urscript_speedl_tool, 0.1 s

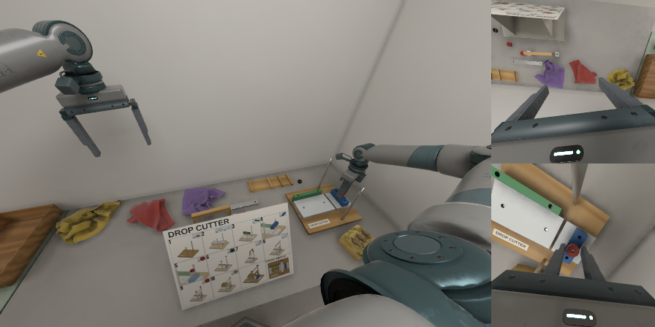R 497 664 548, 0 100 0, 80 0 60, 40. L -380 286 424, 0 100 0, -89 0 -46, 128. Base. Camera 1571, 0 65 76, 100 0 0

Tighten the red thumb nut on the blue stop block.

speedl(in_tool([0.002, -0.005, -0.001, 0.00, 0.00, -2.05]), a=5) # right
rq_move(176) # right
speedl(in_tool([0.001, 0.003, -0.001, 0.00, 0.00, 0.00]), a=5) # left
rq_move(0) # left
set_base([0.000, 0.000, 0.00])
